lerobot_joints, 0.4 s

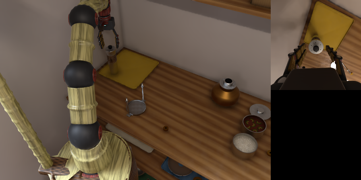R joints -8 32 18 64 0 66 8, 741 97 223, 0 -1 -100, 0 -100 1, 79. Torso joints 248. Base. Camera -483 -343 1141, 68 17 -72, 18 -98 -7
{"j1.pos": -7.9, "j2.pos": 31.7, "j3.pos": 18.0, "j4.pos": 64.0, "j5.pos": -0.3, "j6.pos": 66.1, "j7.pos": 8.0, "grip.pos": 60, "t1.pos": 248.5, "forward.pos": 0.0, "left.pos": 0.0, "turn_left.pos": 0.0}

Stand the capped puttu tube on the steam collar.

{"j1.pos": -7.8, "j2.pos": 29.5, "j3.pos": 19.7, "j4.pos": 66.6, "j5.pos": 0.1, "j6.pos": 61.3, "j7.pos": 5.7, "grip.pos": 67, "t1.pos": 248.5, "forward.pos": 0.2, "left.pos": 0.0, "turn_left.pos": 0.0}
